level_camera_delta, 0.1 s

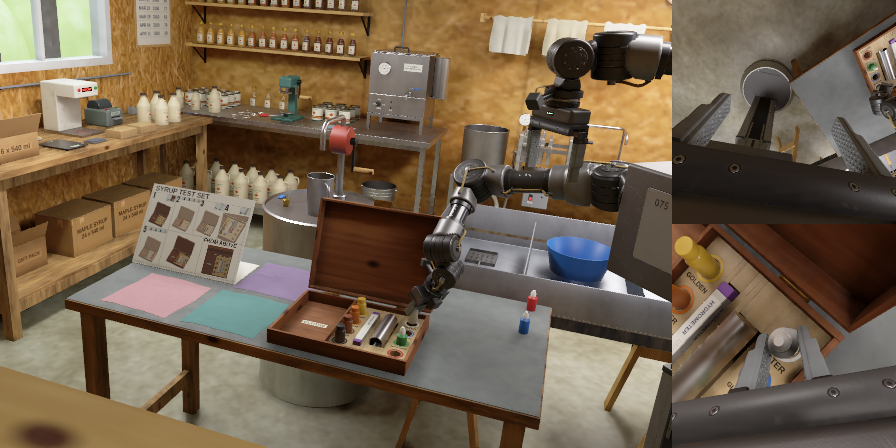R 285 847 1716, -33 82 47, 82 0 57, 29. L 435 271 1199, 0 100 0, -38 0 93, 110. Base. Camera 924, 2 32 95, 100 -6 0

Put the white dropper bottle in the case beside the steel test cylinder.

R501506500500500500498 L500500500
